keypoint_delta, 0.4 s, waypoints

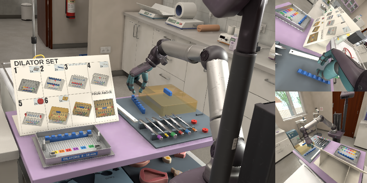R 46 573 1481, 0 100 1, -98 0 -21, 17, tips 15 31 124, 24 63 125, 7 63 125, -10 40 66, -21 39 59. Base. Camera 679, 3 36 93, 100 -8 0

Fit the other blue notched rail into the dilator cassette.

R516535530504500504498500494t500500500i500501500m500500500r500500499l500500499 B500500500
